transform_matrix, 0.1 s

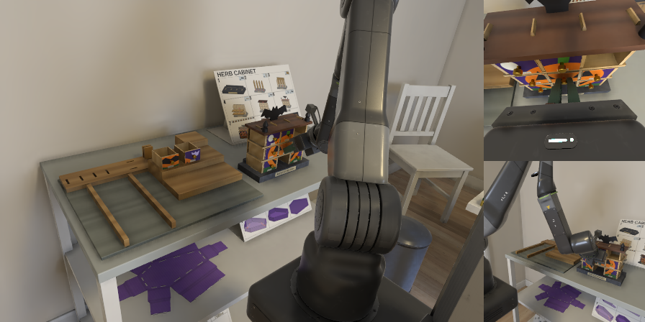R 499 -324 94, 77 -1 -64, -1 -100 0, 10. Base. Camera -162 448 547, 68 -58 -45, -62 -78 7
matrix: 0.637 -0.009 0.771 0.499 -0.005 -1.000 -0.007 -0.324 0.771 0.001 -0.637 0.094; gripper: 0.010
base: 0.000 0.000 0.000

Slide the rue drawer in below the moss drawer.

matrix: 0.637 -0.009 0.771 0.499 -0.005 -1.000 -0.008 -0.324 0.771 0.001 -0.637 0.094; gripper: 0.026
